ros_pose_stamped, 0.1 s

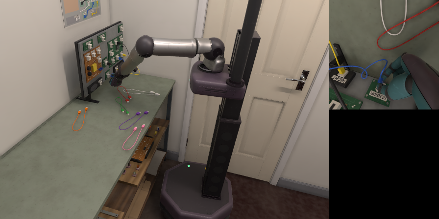R 684 -218 943, 73 -69 -5, -8 -2 -100, 0, tips 16 36 124, 16 58 125, 7 45 63, -10 43 55, -22 42 50. Base. Camera 144 1252 1667, 9 -84 -53, -99 -15 7
pose: {position: {x: 0.6845, y: -0.2177, z: 0.9425}, orientation: {x: -0.309, y: 0.654, z: -0.643, w: 0.251}}
gripper: {position: 0.0000}
thumb: {thumb_x: 0.0164, thumb_y: 0.0365, thumb_z: 0.1240}
index: {index_x: 0.0157, index_y: 0.0581, index_z: 0.1250}
middle: {middle_x: 0.0067, middle_y: 0.0447, middle_z: 0.0629}
ring: {ring_x: -0.0100, ring_y: 0.0435, ring_z: 0.0554}
little: {little_x: -0.0224, little_y: 0.0416, little_z: 0.0505}
base: {forward: 0.0000, left: 0.0000, turn_left: 0.000}

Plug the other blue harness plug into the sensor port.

pose: {position: {x: 0.6931, y: -0.2189, z: 0.9441}, orientation: {x: -0.310, y: 0.652, z: -0.643, w: 0.254}}
gripper: {position: 0.0003}
thumb: {thumb_x: 0.0172, thumb_y: 0.0620, thumb_z: 0.1130}
index: {index_x: 0.0208, index_y: 0.0338, index_z: 0.1140}
ring: {ring_x: -0.0102, ring_y: 0.0428, ring_z: 0.0559}
little: {little_x: -0.0221, little_y: 0.0416, little_z: 0.0504}
base: {forward: 0.0002, left: -0.0001, turn_left: 0.000}
